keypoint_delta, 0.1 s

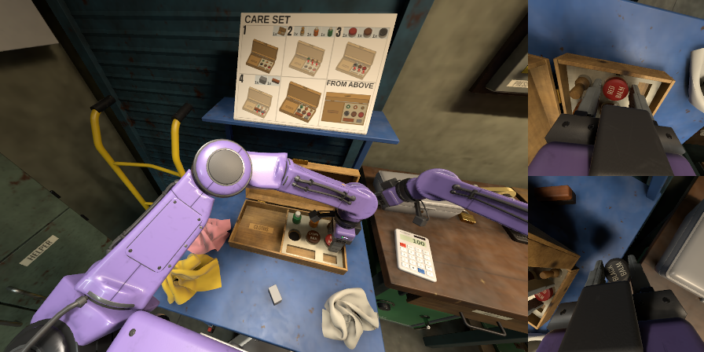R 387 503 400, -24 86 45, 88 0 47, 44. L 227 552 273, 0 100 0, -24 0 -97, 51. Base. Camera 1412, 0 69 72, 100 0 0

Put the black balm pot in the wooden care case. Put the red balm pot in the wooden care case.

R500500500506499502494499496 L494473495499500501502500500 B500500500
